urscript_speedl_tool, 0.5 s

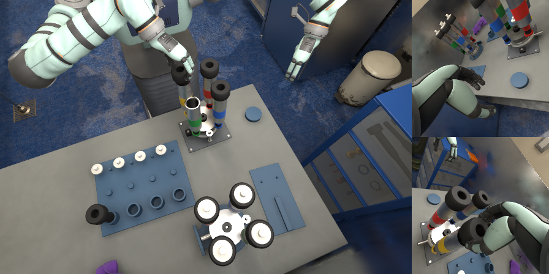R -79 482 422, 2 100 -2, 82 -2 -57, 36, tips 13 15 104, 20 64 105, 5 63 105. L 264 575 498, 0 100 0, 42 0 91, 43, tips 13 -11 104, 20 -67 105, 5 -67 105. Base. Camera 1578, -2 91 42, 100 2 0

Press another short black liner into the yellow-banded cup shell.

speedl(in_tool([0.000, -0.001, 0.027, 0.00, 0.00, 0.00]), a=5) # right
rq_move(170) # right
set_thumb([-0.004, -0.050, 0.013]) # right
set_index([0.003, 0.025, 0.003]) # right
set_middle([-0.001, 0.023, 0.008]) # right
speedl(in_tool([0.000, 0.000, 0.000, 0.00, 0.00, 0.00]), a=5) # left
rq_move(117) # left
set_thumb([0.000, 0.000, 0.000]) # left
set_index([0.000, 0.000, 0.000]) # left
set_middle([0.000, 0.000, 0.000]) # left
set_base([0.000, 0.000, 0.000])
